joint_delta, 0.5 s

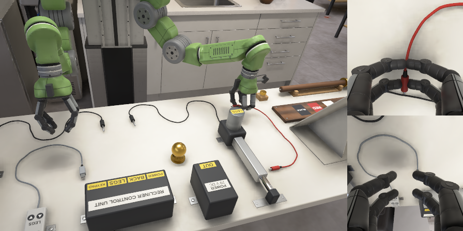R joints -5 -13 35 114 105 165 17, 455 -164 124, 32 3 -95, -5 100 1, 26, tips 18 -21 147, 18 21 146, -18 21 146, -18 -21 146. L joints 51 -26 62 75 122 145 -103, 304 474 33, 1 0 -100, 100 10 1, 0, tips 19 7 131, 18 -5 130, -18 -11 129, -18 11 129. Torso joints 744. Base. Camera 1061 25 630, -76 18 -62, 18 98 7

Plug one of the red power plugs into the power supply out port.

R500500499500501500500501t500500500i500500500m500500500r500500500 L492504535480470542501500t500483487i500524481m500522484r500477484 B500500500
